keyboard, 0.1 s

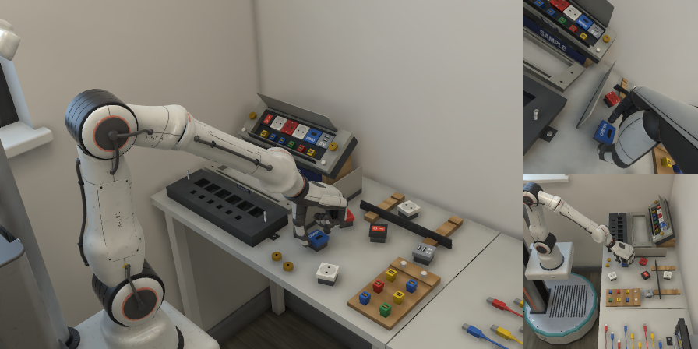R 73 887 1157, 0 100 0, 77 0 63, 32, tips 22 30 177, 22 105 178, 9 62 106, -14 57 94, -30 55 85. Base. Camera 929, -4 52 85, 100 8 0

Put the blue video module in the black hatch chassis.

> f2 x7 thumb 0 1 0 index 0 -2 0
